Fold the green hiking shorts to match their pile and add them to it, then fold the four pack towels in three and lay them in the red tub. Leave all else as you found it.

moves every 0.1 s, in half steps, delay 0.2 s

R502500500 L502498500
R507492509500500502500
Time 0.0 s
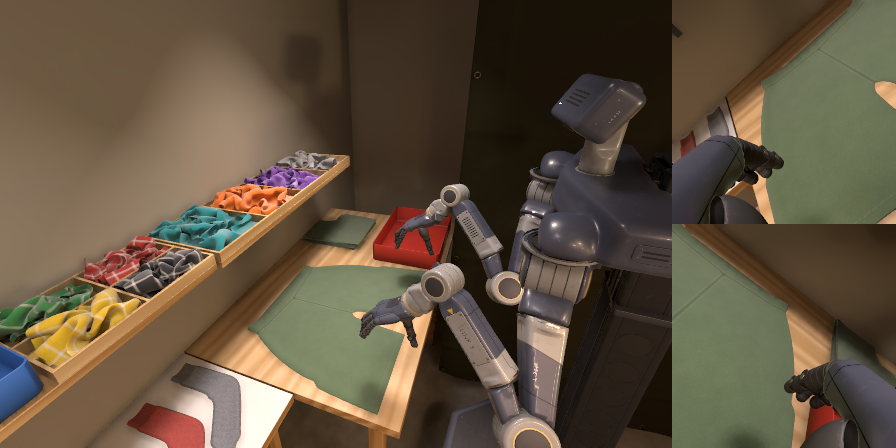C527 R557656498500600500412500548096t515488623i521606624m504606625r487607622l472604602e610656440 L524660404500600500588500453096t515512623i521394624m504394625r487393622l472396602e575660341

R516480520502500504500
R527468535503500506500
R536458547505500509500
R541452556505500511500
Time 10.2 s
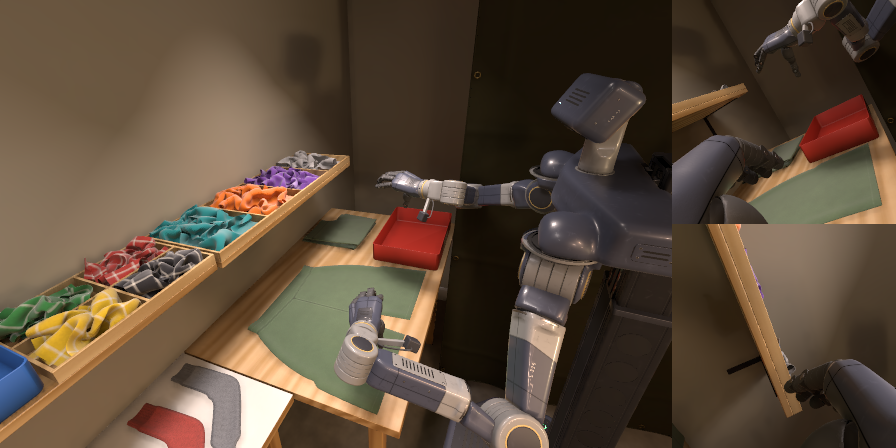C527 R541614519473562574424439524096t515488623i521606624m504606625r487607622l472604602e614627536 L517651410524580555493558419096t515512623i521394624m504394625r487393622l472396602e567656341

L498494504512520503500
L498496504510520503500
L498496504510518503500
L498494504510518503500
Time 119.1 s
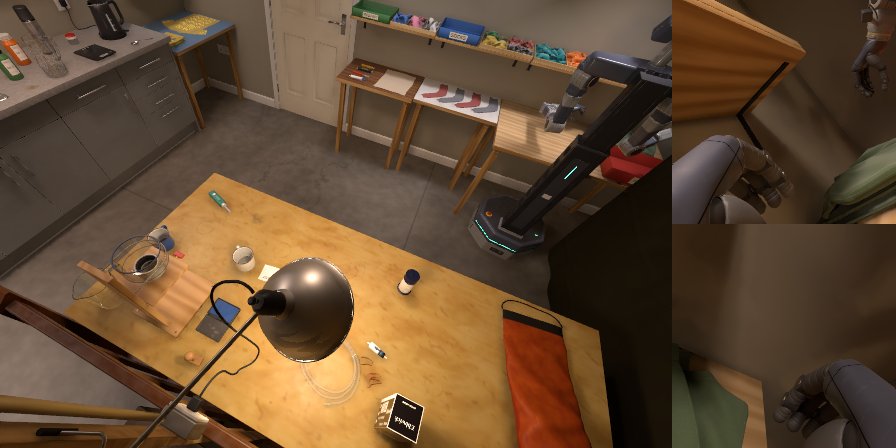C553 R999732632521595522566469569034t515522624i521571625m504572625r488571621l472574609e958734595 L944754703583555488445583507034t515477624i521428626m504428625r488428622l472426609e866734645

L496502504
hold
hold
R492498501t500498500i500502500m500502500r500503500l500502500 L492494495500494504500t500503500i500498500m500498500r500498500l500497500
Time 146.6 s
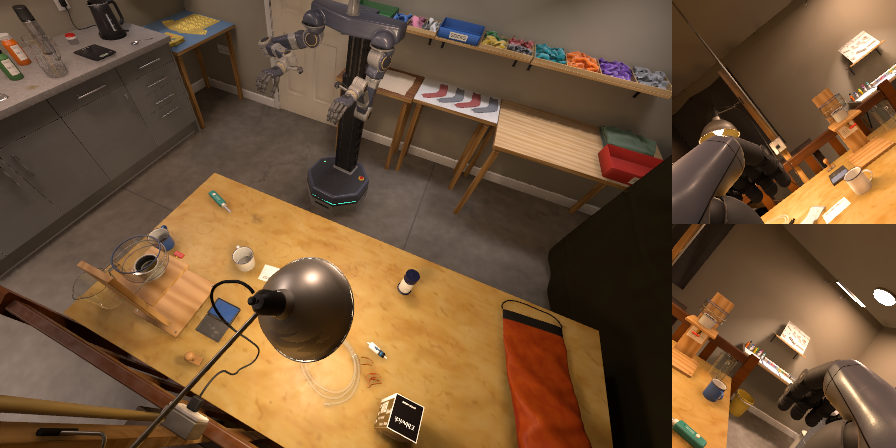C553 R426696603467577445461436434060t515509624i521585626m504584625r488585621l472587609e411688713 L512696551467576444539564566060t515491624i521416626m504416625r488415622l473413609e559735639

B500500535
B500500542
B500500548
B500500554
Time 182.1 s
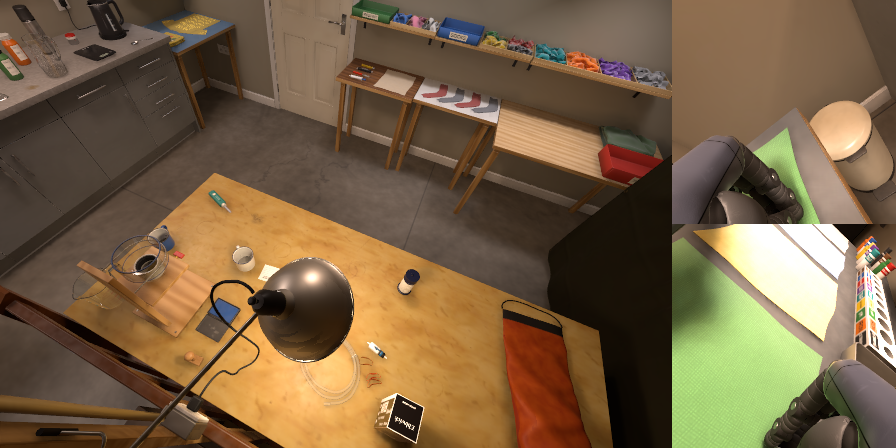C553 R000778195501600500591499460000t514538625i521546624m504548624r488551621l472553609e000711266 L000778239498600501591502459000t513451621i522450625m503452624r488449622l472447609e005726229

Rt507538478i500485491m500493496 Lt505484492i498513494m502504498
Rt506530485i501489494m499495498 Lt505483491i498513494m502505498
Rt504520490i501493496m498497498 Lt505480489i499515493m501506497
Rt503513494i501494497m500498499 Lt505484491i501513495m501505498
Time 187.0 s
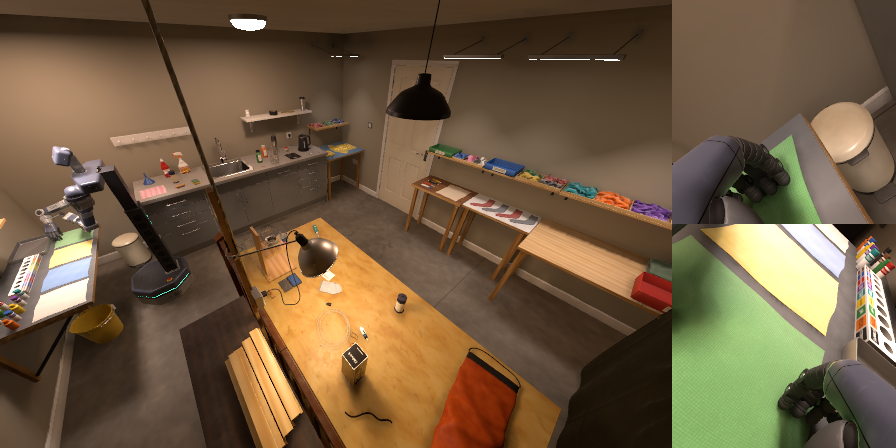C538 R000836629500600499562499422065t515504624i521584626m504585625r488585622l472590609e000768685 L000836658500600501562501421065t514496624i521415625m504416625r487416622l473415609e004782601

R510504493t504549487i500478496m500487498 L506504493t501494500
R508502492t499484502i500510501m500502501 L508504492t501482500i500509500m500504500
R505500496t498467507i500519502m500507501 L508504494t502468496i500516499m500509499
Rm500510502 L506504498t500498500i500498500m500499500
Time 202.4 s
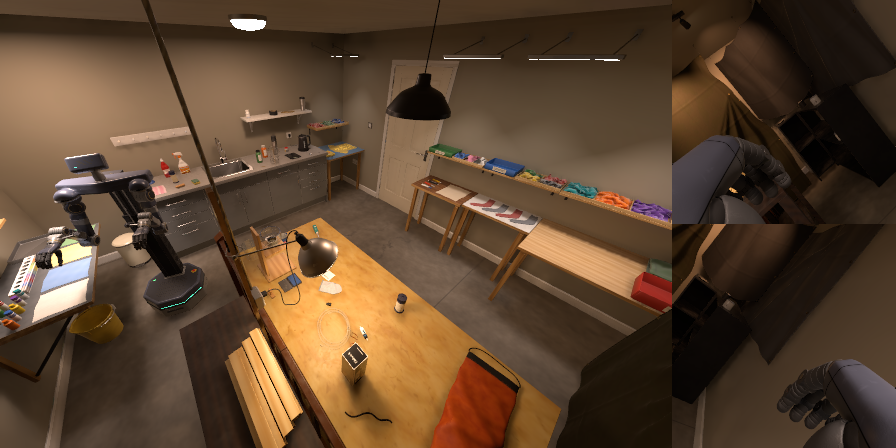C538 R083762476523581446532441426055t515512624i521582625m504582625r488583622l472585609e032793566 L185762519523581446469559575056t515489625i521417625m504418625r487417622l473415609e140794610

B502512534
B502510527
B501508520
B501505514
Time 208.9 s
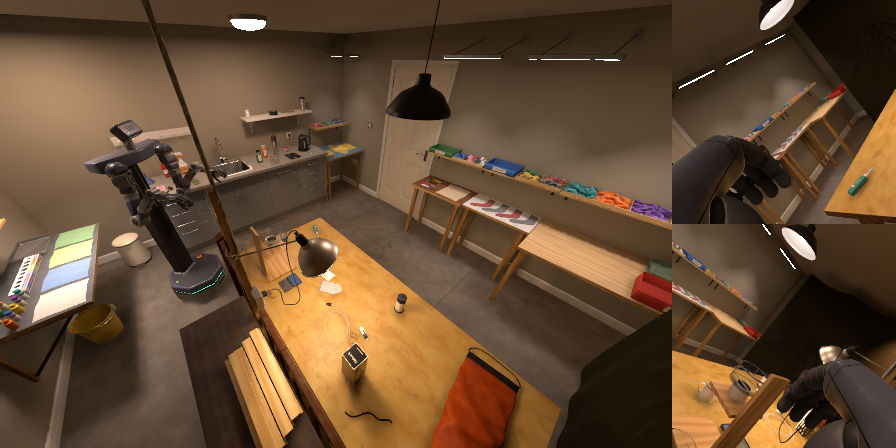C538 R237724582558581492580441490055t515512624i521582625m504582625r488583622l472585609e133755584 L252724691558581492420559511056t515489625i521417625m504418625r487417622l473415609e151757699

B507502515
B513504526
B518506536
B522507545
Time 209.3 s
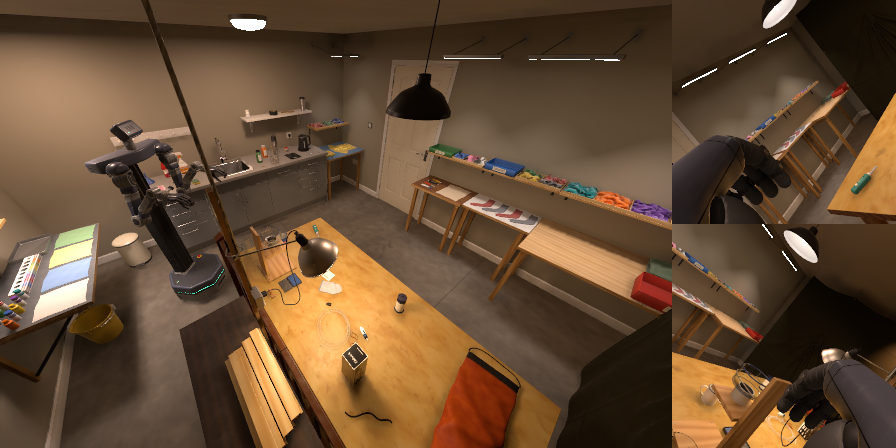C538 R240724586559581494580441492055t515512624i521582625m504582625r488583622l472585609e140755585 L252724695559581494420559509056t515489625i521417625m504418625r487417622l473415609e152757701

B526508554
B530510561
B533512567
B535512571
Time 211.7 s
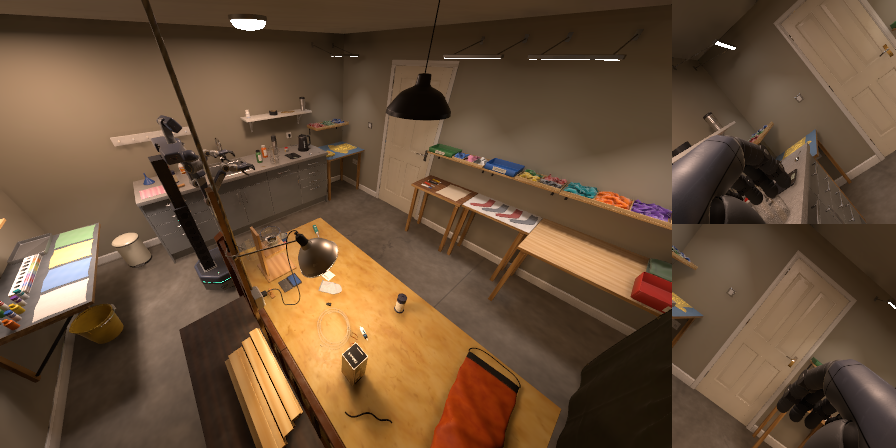C538 R302724731544581539560441554055t515512624i521582625m504582625r488583622l472585609e234755653 L229724813544581539440559446056t515489625i521417625m504418625r487417622l473415609e157757741

hold
hold
B502500500
B504500500
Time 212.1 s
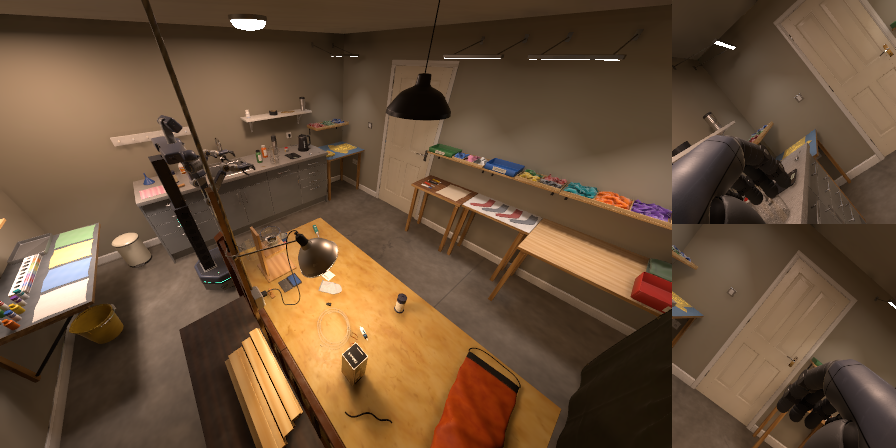C538 R302724731544581539560441554055t515512624i521582625m504582625r488583622l472585609e234755653 L229724813544581539440559446056t515489625i521417625m504418625r487417622l473415609e157757741

B507499500
B510499500
B514499500
B516499499
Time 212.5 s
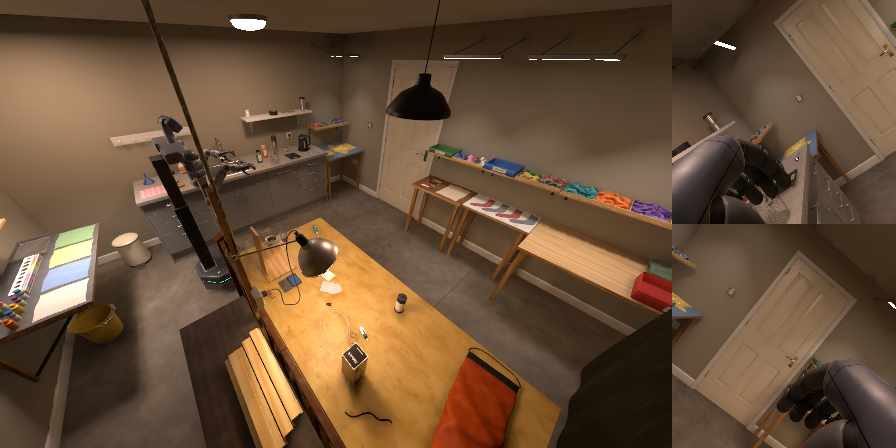C538 R304724732544581539560441554055t515512624i521582625m504582625r488583622l472585609e236755655 L230724814544581539440559446056t515489625i521417625m504418625r487417622l473415609e160757743

B519499499
B521499500
B524498500
B527498499
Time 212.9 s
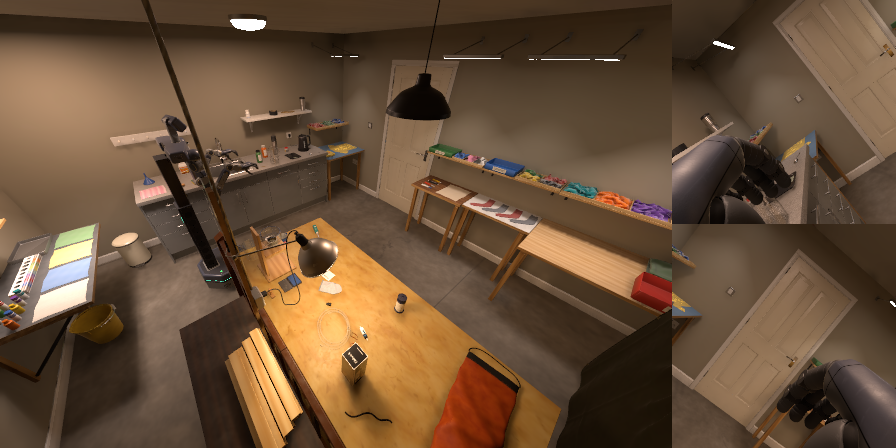C538 R310724737544581539560441554055t515512624i521582625m504582625r488583622l472585609e243755660 L237724819544581539440559446056t515489625i521417625m504418625r487417622l473415609e166757748

B529498499
B532498500
B534497500
B537497499
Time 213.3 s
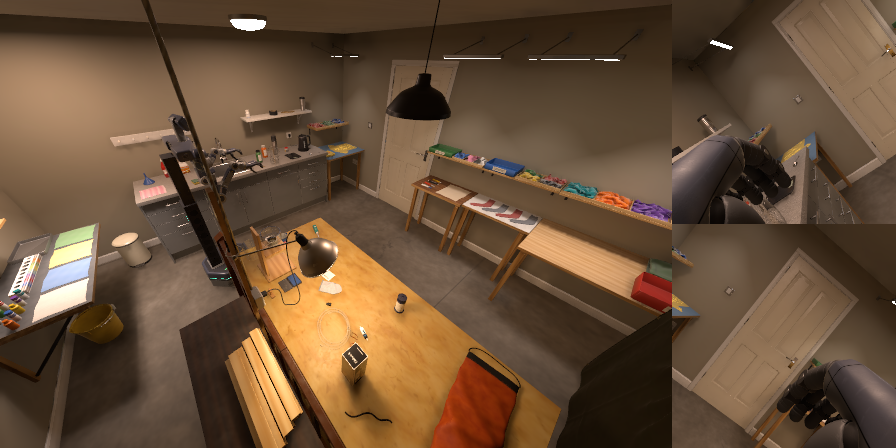C538 R320724744544581539560441554055t515512624i521582625m504582625r488583622l472585609e253755668 L247724826544581539440559446056t515489625i521417625m504418625r487417622l473415609e177757756

B539497499
B541497499
B543497499
B546497499
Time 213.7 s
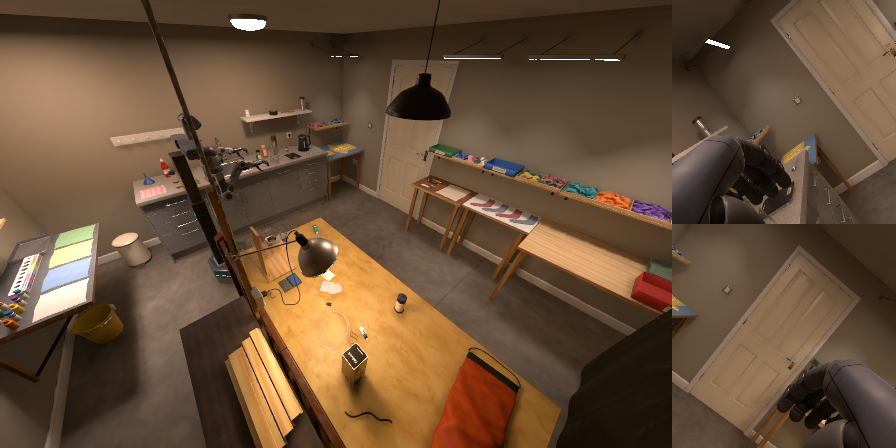C538 R334724754544581539560441554055t515512624i521582625m504582625r488583622l472585609e267755678 L260724837544581539439559446056t515489625i521417625m504418625r487417622l473415609e191757766

B547497499
B549496499
B551496499
B553496499
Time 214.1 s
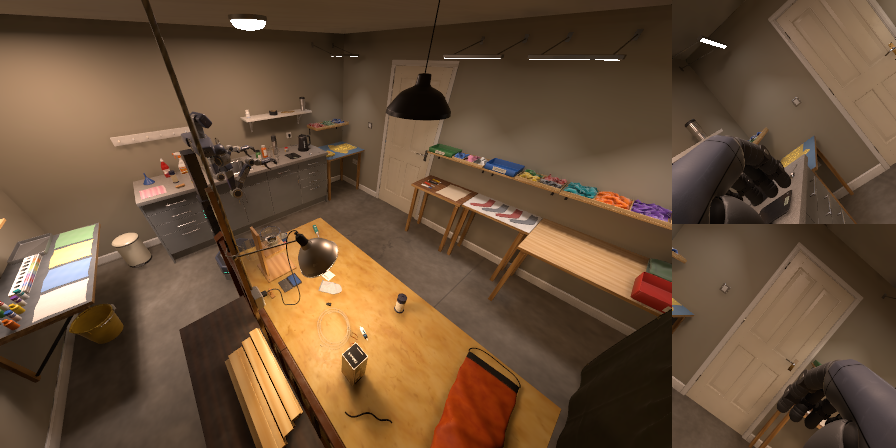C538 R350724766544581539560441554055t515512624i521582625m504582625r488583622l472585609e283755691 L277724849544581539439559447056t515489625i521417625m504418625r487417622l473415609e208757779

B554496499
B555496499
B557496499
B558496499
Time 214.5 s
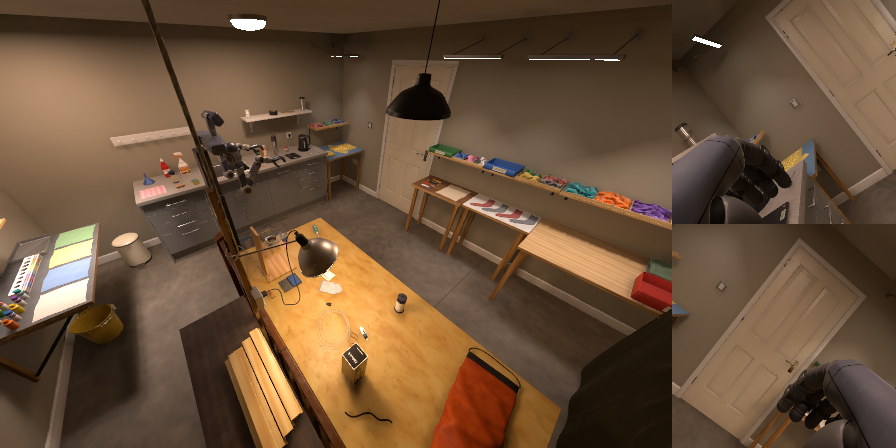C538 R369724780544581539560441554055t515512624i521582625m504582625r488583622l472585609e303755705 L297724863544581539439559447056t515489625i521417625m504418625r487417622l473415609e227757794

B559496499
B560496499
B561496499
B561496499
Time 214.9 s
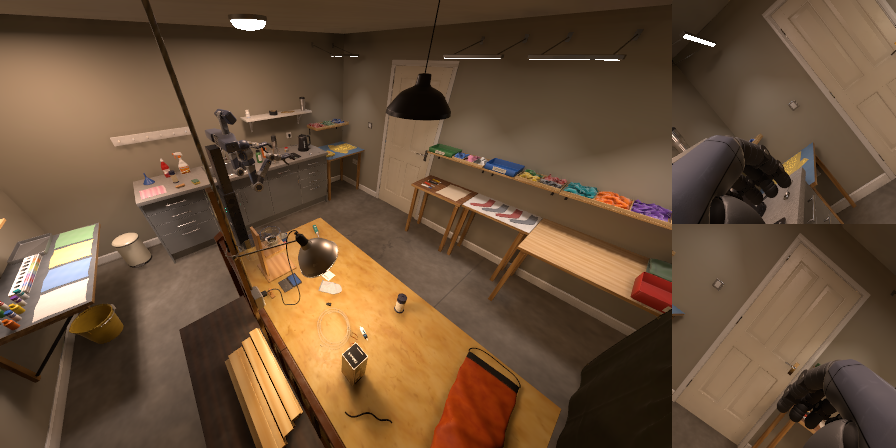C538 R390724796544581539561441554055t515512624i521582625m504582625r488583622l472585609e324755721 L318724879544581539439559447056t515489625i521417625m504418625r487417622l473415609e248757810

B562495499
B563495499
B563496499
B563496498
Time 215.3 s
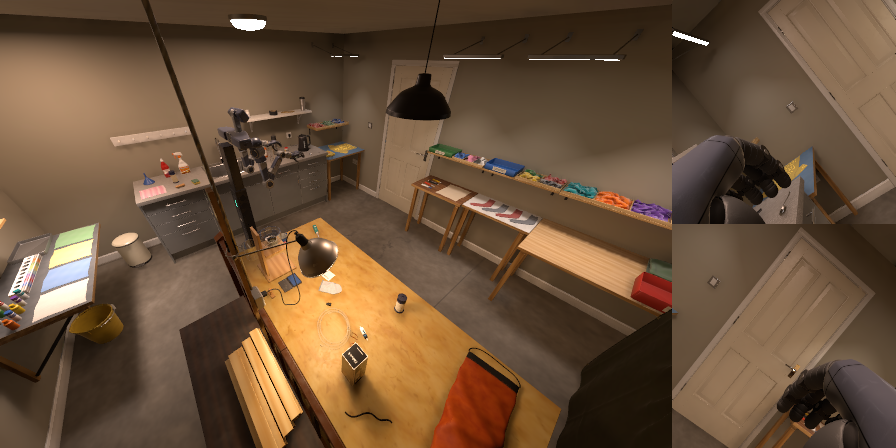C538 R413724812545581538561441553055t515512624i521582625m504582625r488583622l472585609e346755738 L340724895544581539439559447056t515489625i521417625m504418625r487417622l473415609e271757827

B563495498
B562495499
B562496499
B562496499
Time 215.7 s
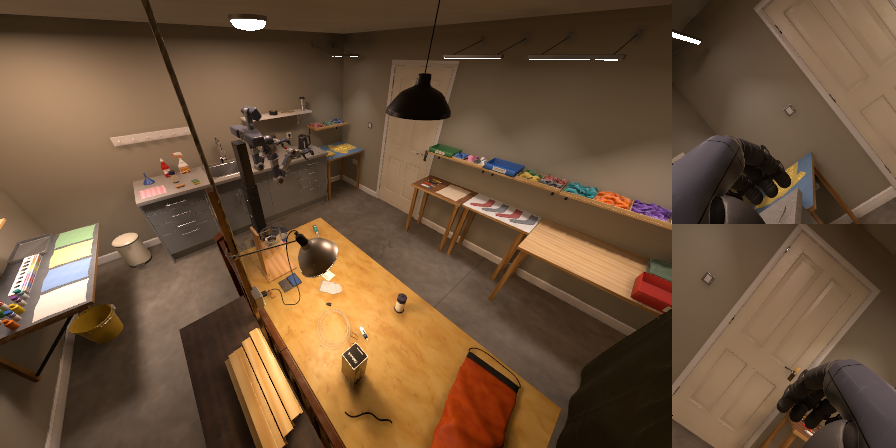C538 R436724828545581538561441553055t515512624i521582625m504582625r488583622l472585609e368755754 L364724912545581538438559448056t515489625i521417625m504418625r487417622l473415609e294757844

B562495499
B561495499
B560496499
B559496499
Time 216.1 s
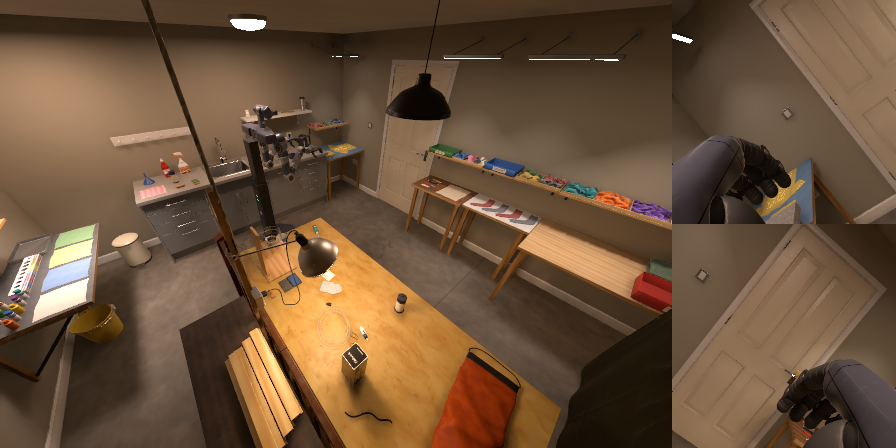C538 R458724844545581538561441553055t515512624i521582625m504582625r488583622l472585609e391755770 L386724928545581538438559448056t515489625i521417625m504418625r487417622l473415609e316757860

B558496499
B557496499
B556496499
B555496499
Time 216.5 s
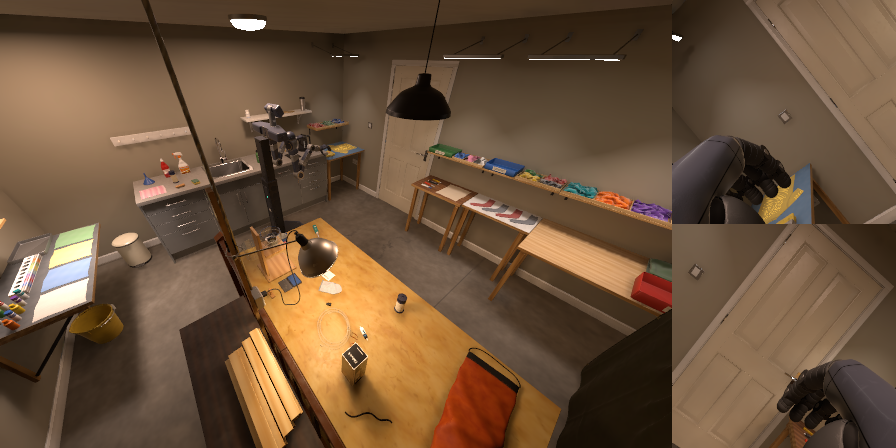C538 R480724860545581538561441553055t515512624i521582625m504582625r488583622l472585609e411755786 L408724944545581538438559448056t515489625i521417625m504418625r487417622l473415609e338757876

B553496499
B551496499
B550496499
B548497499
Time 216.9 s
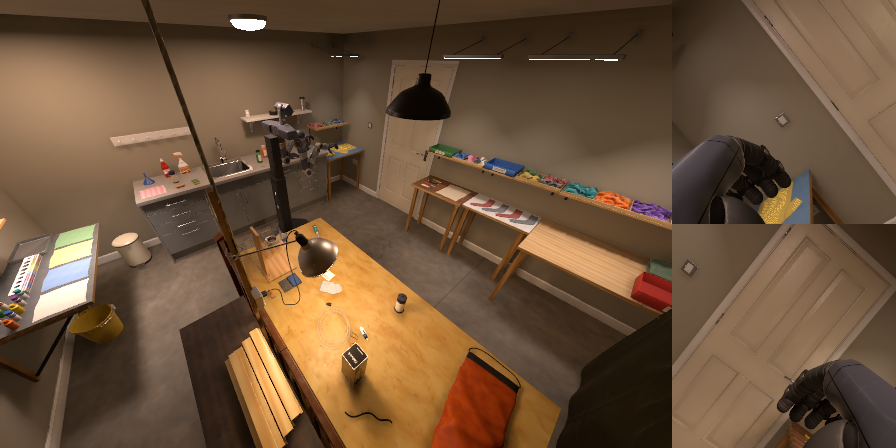C538 R500724874545581538562441553055t515512624i521582625m504582625r488583622l472585609e431755800 L428724958545581538438559448056t515489625i521417625m504418625r487417622l473415609e357757890

B546497499
B544497499
B542497499
B539497499
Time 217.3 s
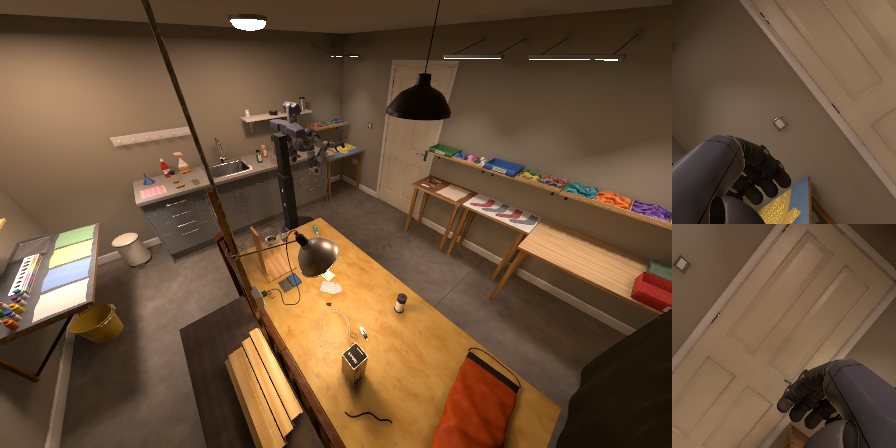C538 R517724886545581538562441552055t515512624i521582625m504582625r488583622l472585609e448755812 L446724970545581538438559448056t515489625i521417625m504418625r487417622l473415609e374757902

B537497499
B535497499
B532498500
B530498500
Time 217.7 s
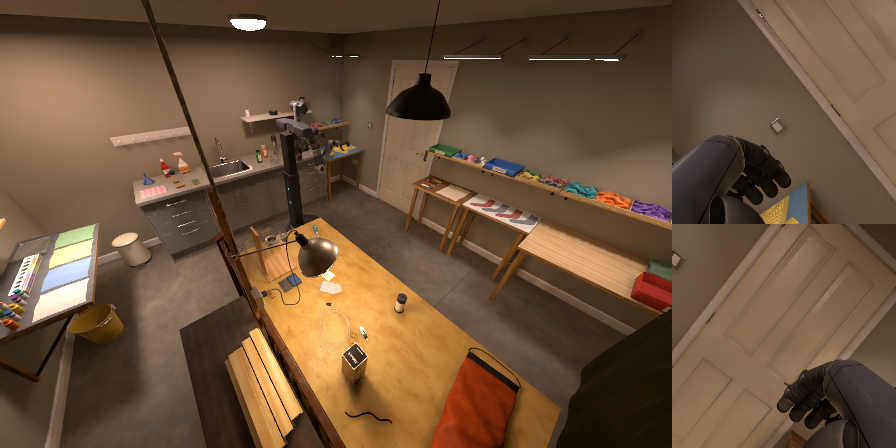C538 R531724895545581537562441552055t515512624i521582625m504582625r488583622l472585609e461755821 L461724980545581538438559449056t515489625i521417625m504418625r487417622l473415609e388757912

B527498499
B525498499
B522499500
B519499500
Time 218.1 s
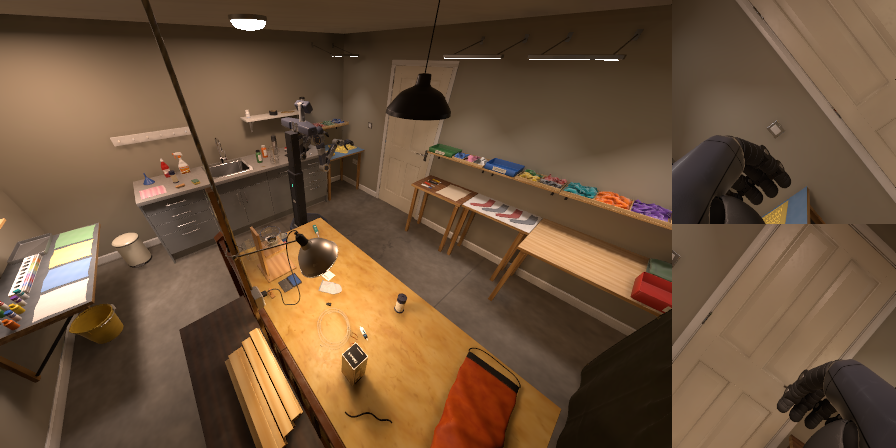C538 R542724903545581537562441552055t515512624i521582625m504582625r488583622l472585609e471755828 L471724988545581538438559449056t515489625i521417625m504418625r487417622l473415609e398757919

B516499500
B514499500
B511499499
B508499499
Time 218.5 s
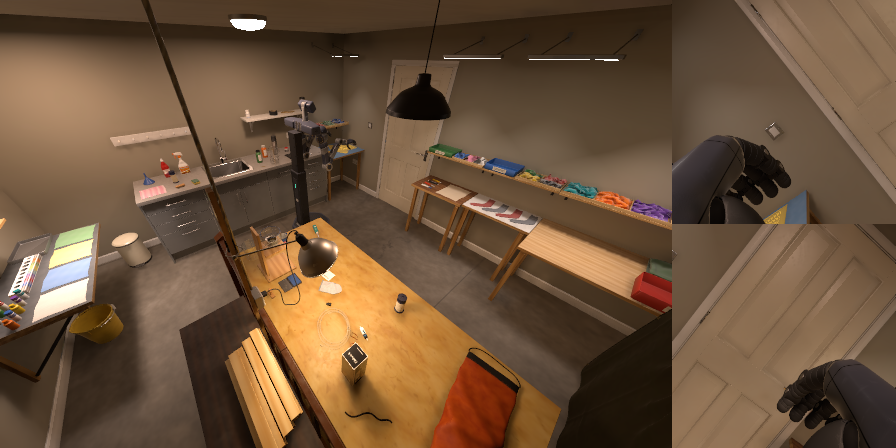C538 R548724908545581537562441552055t515512624i521582625m504582625r488583622l472585609e477755833 L478724992545581538438559449056t515489625i521417625m504418625r487417622l473415609e404757924

B505499500
hold
B502499500
B504495500
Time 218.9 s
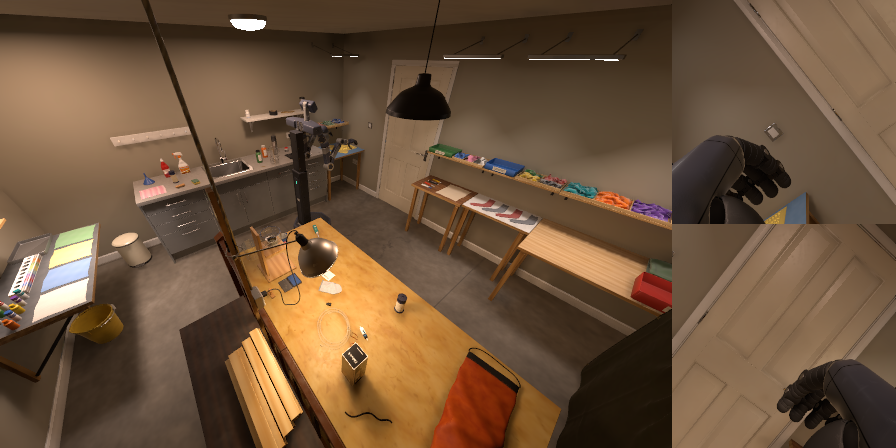C538 R551724909545581537562441552055t515512624i521582625m504582625r488583622l472585609e479755834 L481724994545581538437559449056t515489625i521417625m504418625r487417622l473415609e407757925

L500500500 B507490500
B511486500
B514482500
B517477500
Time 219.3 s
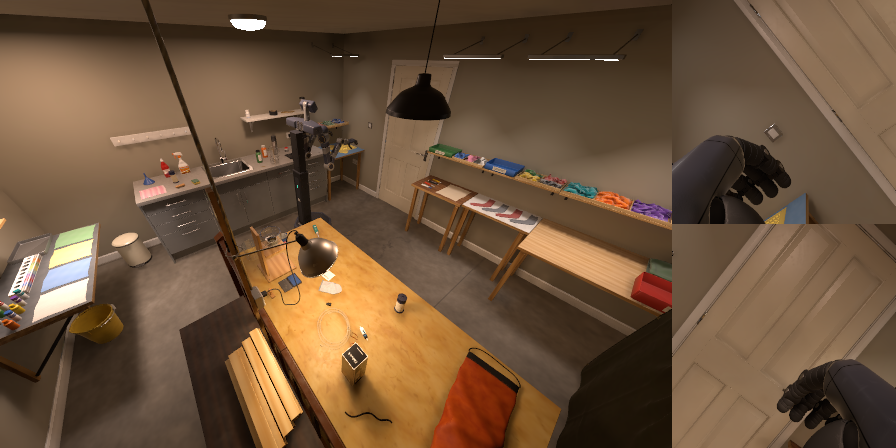C538 R554724908546581537562441552055t515512624i521582625m504582625r488583622l472585609e484755833 L483724994546581537438559449056t515489625i521417625m504418625r487417622l473415609e412757924

B520473500
B523469500
B526466500
B528462500
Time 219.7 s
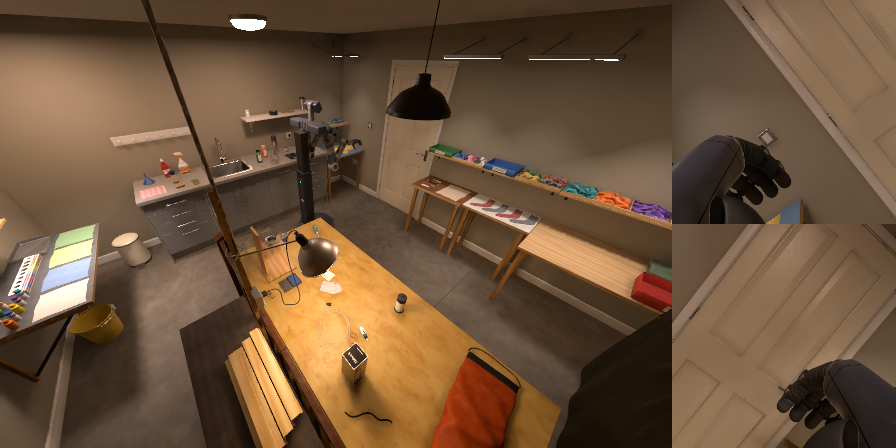C538 R568724905546581537562441552055t515512624i521582625m504582625r488583622l472585609e499755830 L497724990545581537438559449056t515489625i521417625m504418625r487417622l473415609e426757921

B530459500
B533456500
B535453500
B537451500
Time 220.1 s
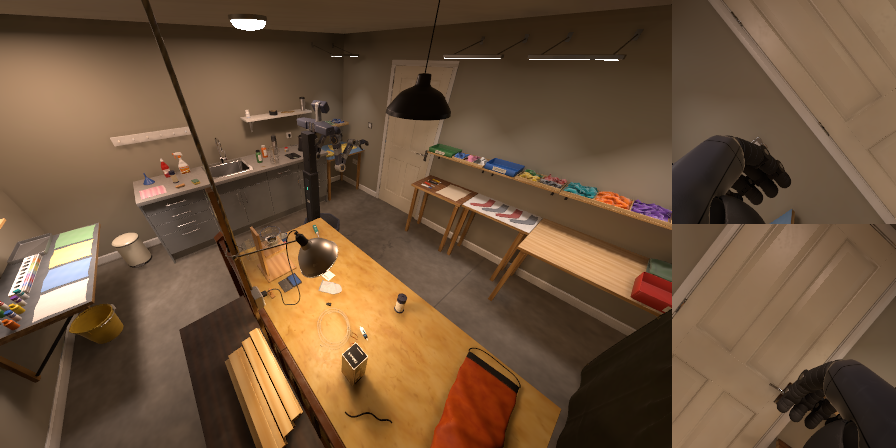C538 R589724900546581537562441552055t515512624i521582625m504582625r488583622l472585609e521755824 L518724985545581538438559449056t515489625i521417625m504418625r487417622l473415609e448757915

B539449500
B540447499
B541445499
B542444500
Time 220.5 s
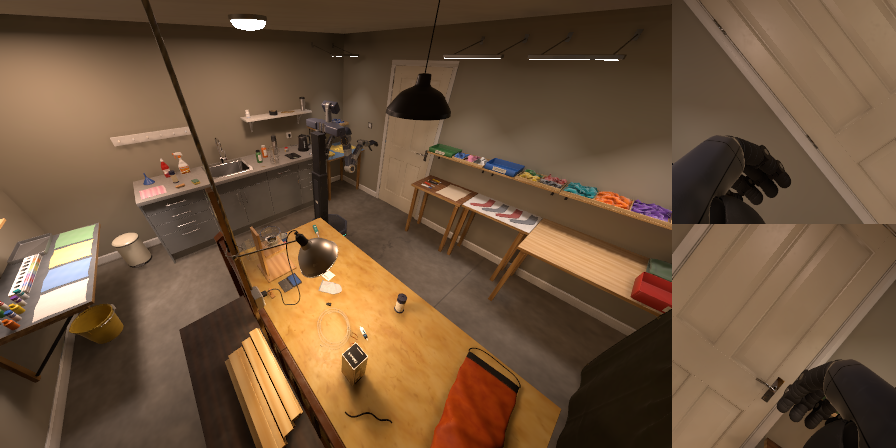C538 R616724893546581537562441552055t515512624i521582625m504582625r488583622l472585609e548755817 L546724978545581538438559449056t515489625i521417625m504418625r487417622l473415609e476757909

B543443500
B543442500
B543442500
B543443500
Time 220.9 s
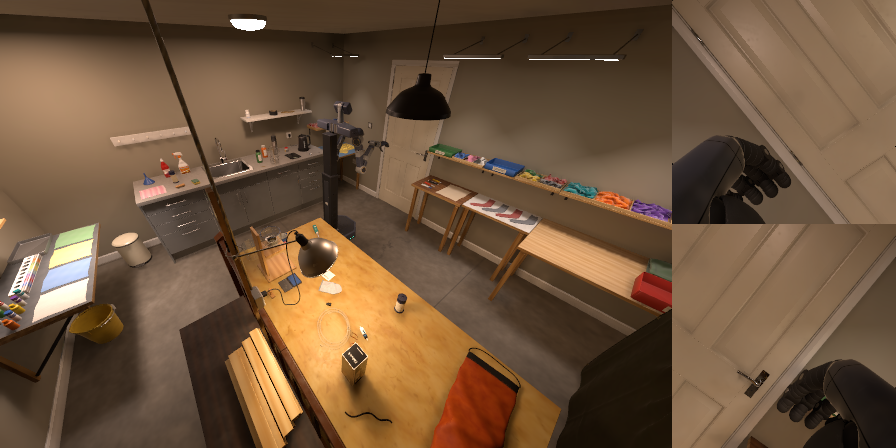C538 R647724886546581537562441552055t515512624i521582625m504582625r488583622l472585609e579755810 L577724971545581537437559449056t515489625i521417625m504418625r487417622l473415609e507757901

B543443500
B542443500
B541445500
B541447500
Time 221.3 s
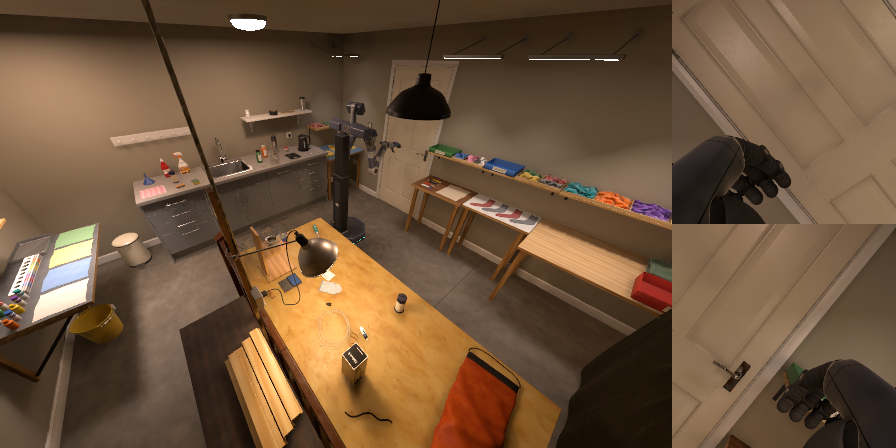C538 R678724878545581537562441552055t515512624i521582625m504582625r488583622l472585609e610755802 L608724963545581538437559449056t515489625i521417625m504418625r487417622l473415609e538757893

B539448500
B537450500
B536452500
B534455500
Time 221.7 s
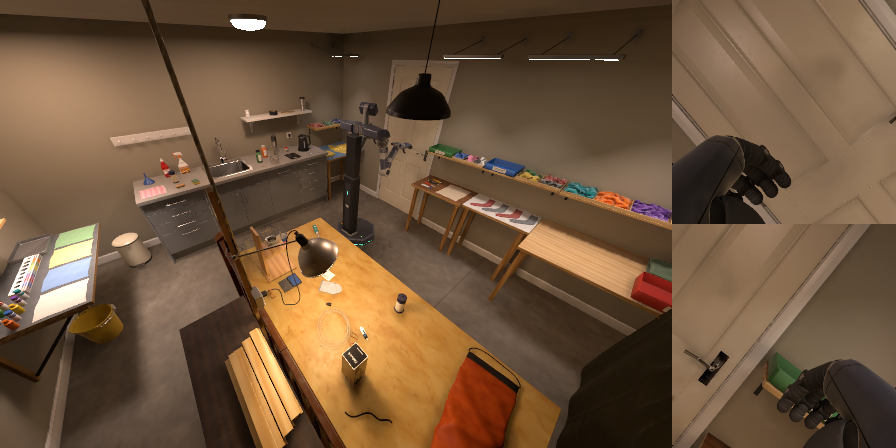C538 R707724871545581537562441552055t515512624i521582625m504582625r488583622l472585609e639755795 L637724956545581538437559449056t515489625i521417625m504418625r487417622l473415609e566757886

B531458500
B529461499
B527464499
B524468500
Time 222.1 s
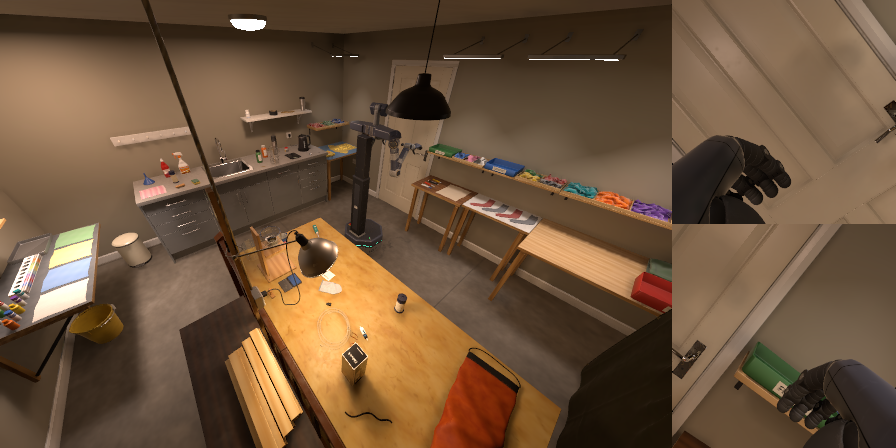C538 R731724865545581537562441552055t515512624i521582625m504582625r488583622l472585609e662755790 L661724950545581538437559449056t515489625i521417625m504418625r487417622l473415609e589757881

B521472500
B518476500
B515481500
B511485500
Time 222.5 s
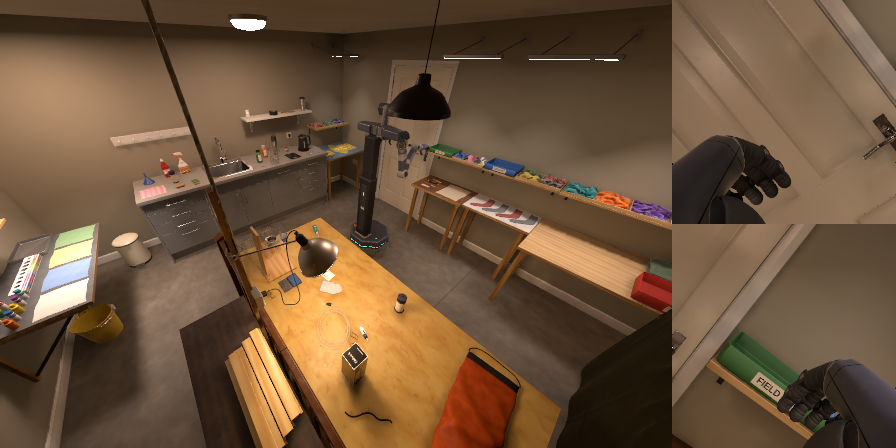C538 R748724860545581537562441552055t515512624i521582625m504582625r488583622l472585609e677755786 L678724946545581538437559449056t515489625i521417625m504418625r487417622l473415609e605757877

B508489500
B505493500
hold
B500497500
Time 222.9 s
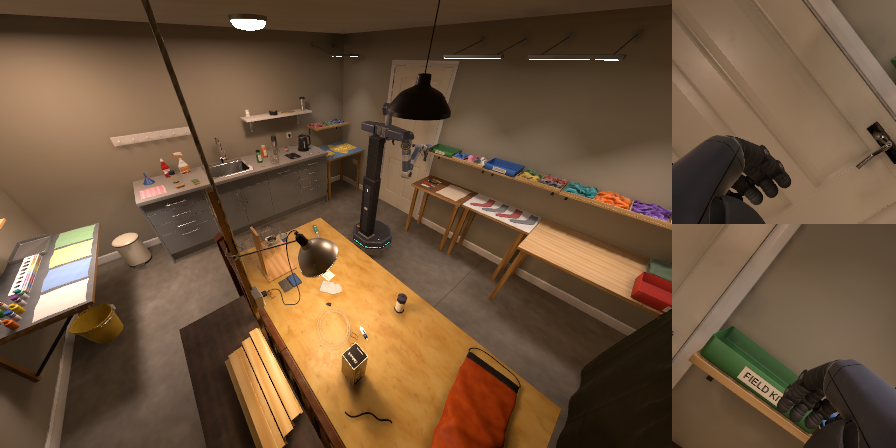C538 R756724859545581537562441552055t515512624i521582625m504582625r488583622l472585609e684755784 L686724944545581538437559449056t515489625i521417625m504418625r487417622l473415609e611757875

B500494500
B500489500
B500484500
B501480500
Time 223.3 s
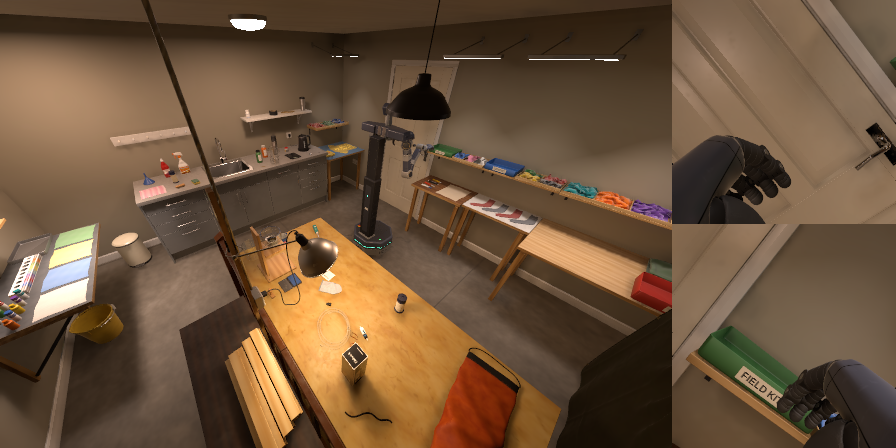C538 R756724858546581537562441552055t515512624i521582625m504582625r488583622l472585609e685755782 L686724943546581537437559449056t515489625i521417625m504418625r487417622l473415609e613757873

B501476500
B500472500
B500468500
B500464500
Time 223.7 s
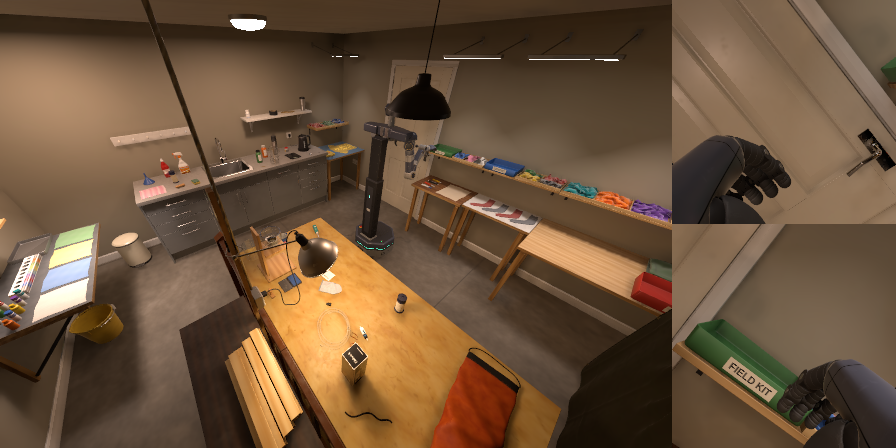C538 R763724850546581537562441552055t515512624i521582625m504582625r488583622l472585609e692755774 L693724936545581537437559449056t515489625i521417625m504418625r487417622l473415609e620757865

B500460500
B500456500
B501453500
B501450500
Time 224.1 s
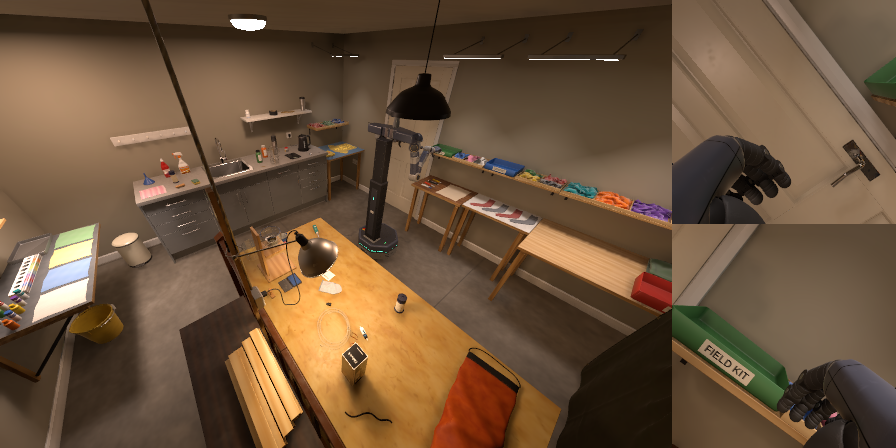C538 R773724837546581537562441552055t515512624i521582625m504582625r488583622l472585609e704755760 L703724923546581537437559449056t515489625i521417625m504418625r487417622l473415609e631757852

B501447500
B500444500
B500442500
B500440500
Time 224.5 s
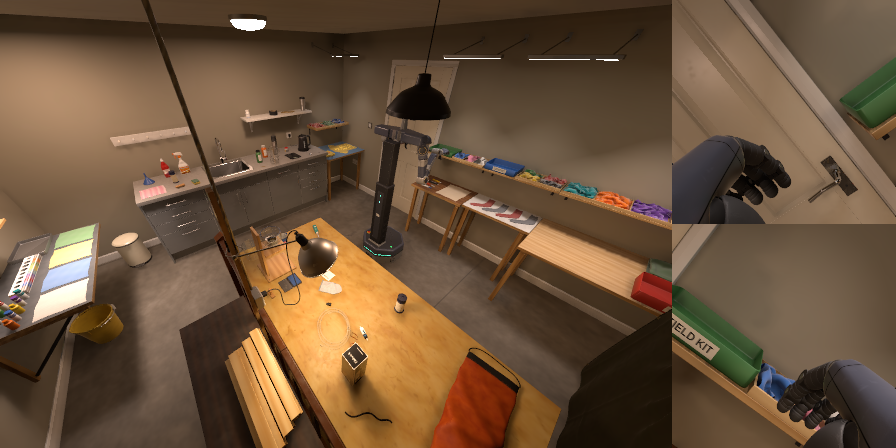C538 R788724820546581537562441552055t515512624i521582625m504582625r488583622l472585609e719755742 L719724905545581537437559449056t515489625i521417625m504418625r487417622l473415609e646757834

B501438500
B501436500
B501434500
B500433500
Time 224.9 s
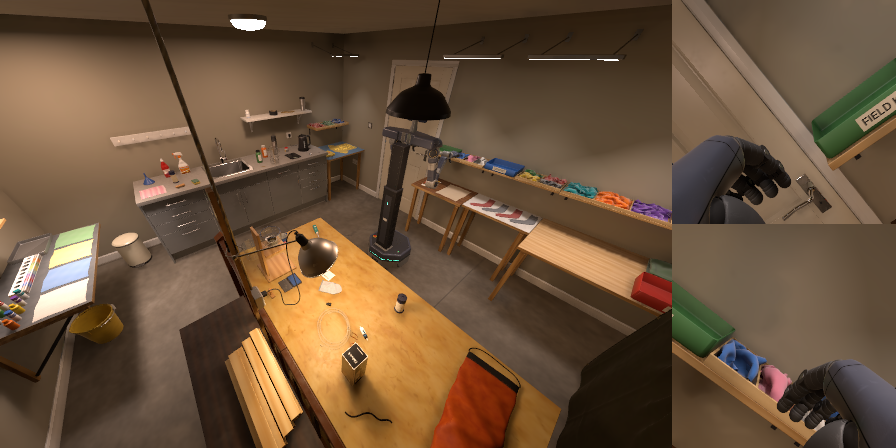C538 R806724799546581537562441552055t515512624i521582625m504582625r488583622l472585609e737755721 L736724884545581537437559449056t515489625i521417625m504418625r487417622l473415609e664757812

B500433500
B501433500
B501432500
B500432500
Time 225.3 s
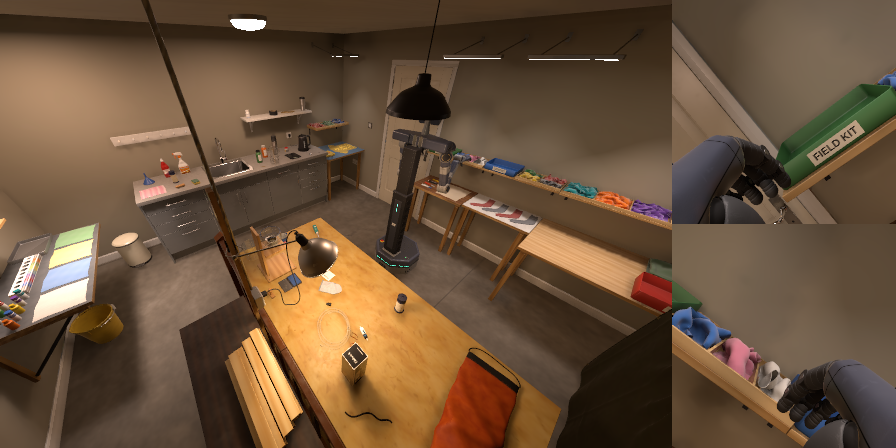C538 R825724775546581537562441552055t515512624i521582625m504582625r488583622l472585609e756755698 L755724861545581537437559449056t515489625i521417625m504418625r487417622l473415609e683757789

B500432500
B501433500
B501434500
B501435500
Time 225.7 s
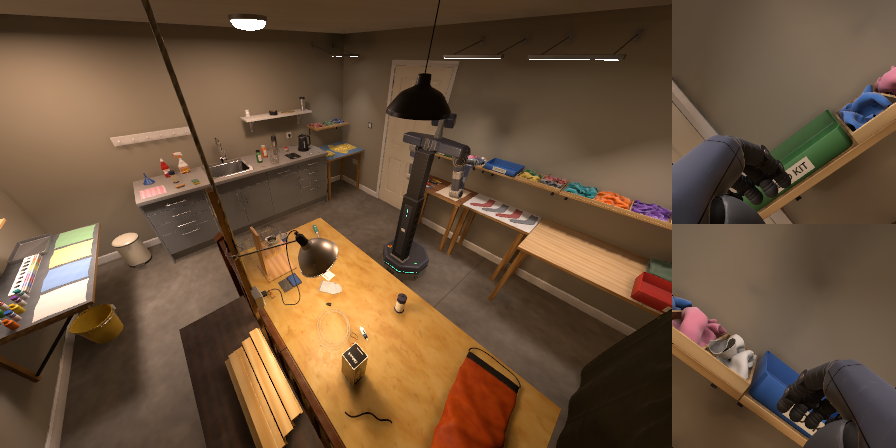C538 R845724752546581537562441552055t515512624i521582625m504582625r488583622l472585609e775755675 L775724837545581537437559449056t515489625i521417625m504418625r487417622l473415609e703757766

B501437500
B500439500
B500441500
R496498500 B500443500
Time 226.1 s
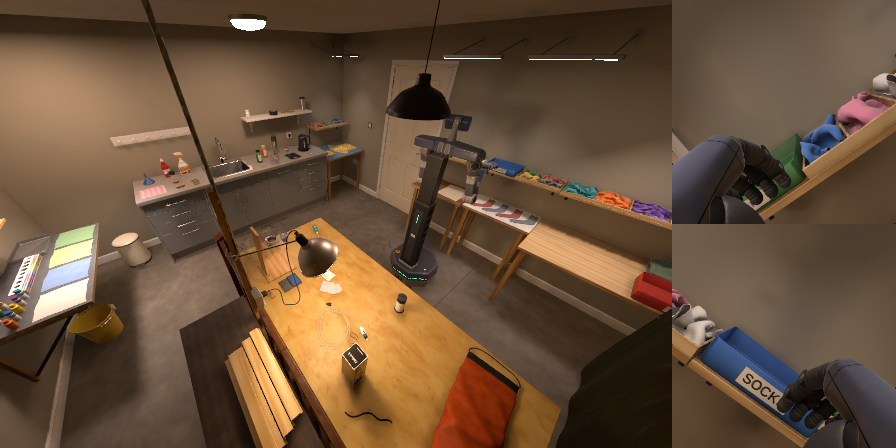C538 R863724730545581537562441552055t515512624i521582625m504582625r488583622l472585609e793755653 L793724815545581538437559449056t515489625i521417625m504418625r487417622l473415609e721757744

B501446500
B501449500
B500452500
B500455500
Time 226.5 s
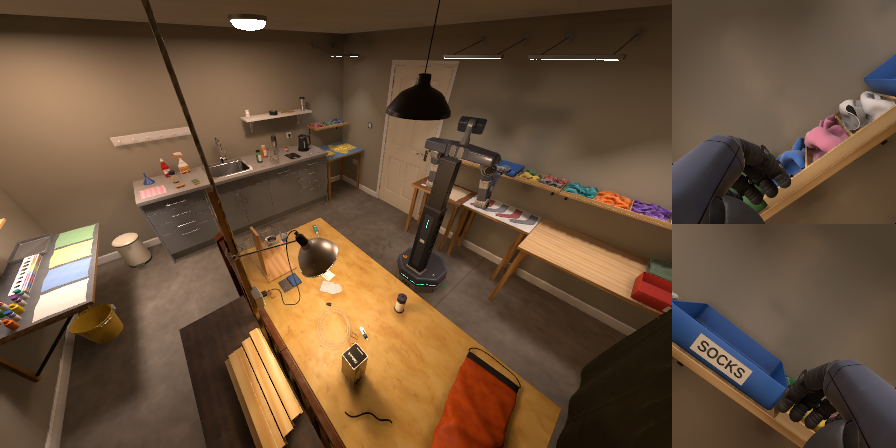C538 R879724710546581537562441552055t515512624i521582625m504582625r488583622l472585609e809755634 L809724796545581538437559449056t515489625i521417625m504418625r487417622l473415609e737757725

B501458500
B501462500
B500466500
B500470500
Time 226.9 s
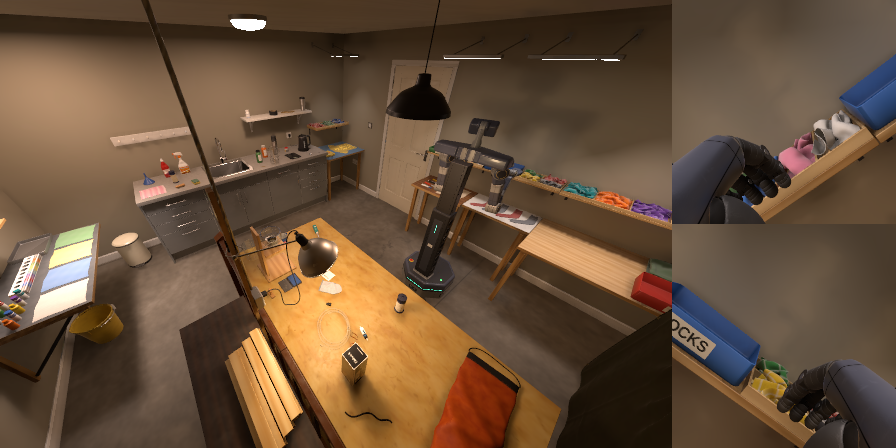C538 R892724695546581537562441552055t515512624i521582625m504582625r488583622l472585609e821755620 L822724781545581538437559449056t515489625i521417625m504418625r487417622l473415609e749757711

B500474500
B500479500
B500483500
B500487500
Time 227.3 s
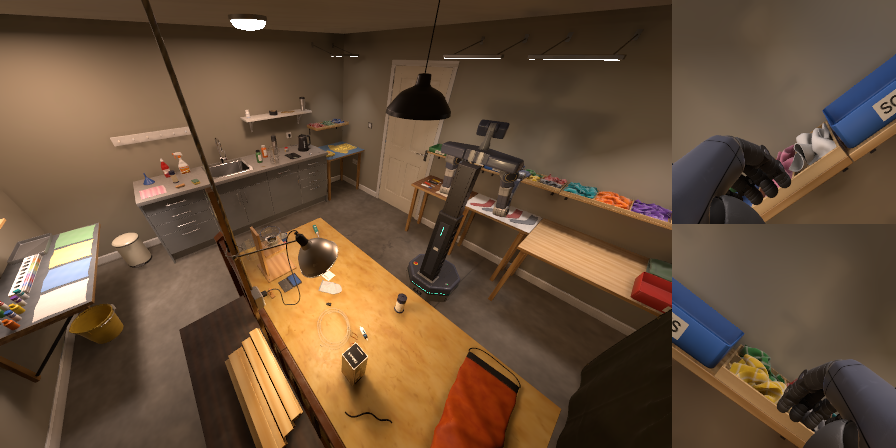C538 R900724685545581537562441552055t515512624i521582625m504582625r488583622l472585609e829755610 L830724771545581538437559449056t515489625i521417625m504418625r487417622l473415609e756757702

B500492500
B500496500
B500497500
B500494500
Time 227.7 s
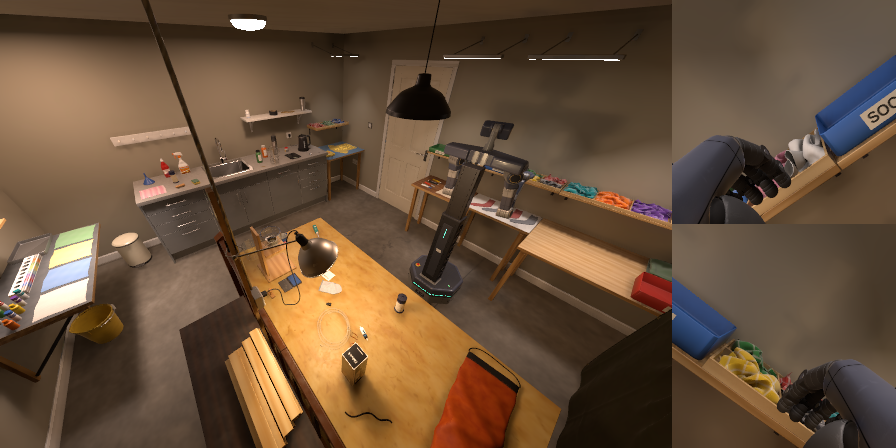C538 R903724682545581537562441552055t515512624i521582625m504582625r488583622l472585609e831755607 L833724767545581538437559449056t515489625i521417625m504418625r487417622l473415609e759757698

B500488500
B500482500
B500476500
B500471500
